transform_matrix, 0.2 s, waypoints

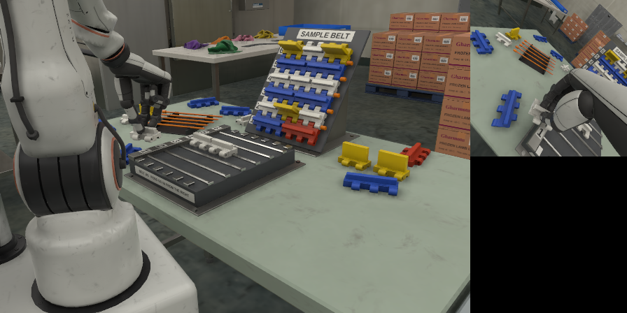R 297 403 110, 2 2 -100, 87 49 3, 6, tips 21 52 176, 34 78 178, 9 80 177, -14 61 80, -31 59 72. Base. Camera -9 -544 402, 48 80 -37, 85 -53 -3
matrix: -0.490 0.871 0.022 0.297 0.871 0.490 0.020 0.403 0.006 0.029 -1.000 0.110; gripper: 0.006; thumb: 0.021 0.052 0.176; index: 0.034 0.078 0.178; middle: 0.009 0.080 0.177; ring: -0.014 0.061 0.080; little: -0.031 0.059 0.072
base: 0.000 0.000 0.000

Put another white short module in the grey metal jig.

matrix: -0.350 0.936 0.030 0.313 0.937 0.350 0.008 0.370 -0.003 0.031 -1.000 0.115; gripper: 0.000; thumb: 0.024 0.071 0.170; index: 0.031 0.067 0.174; middle: 0.008 0.072 0.174; little: -0.030 0.059 0.072
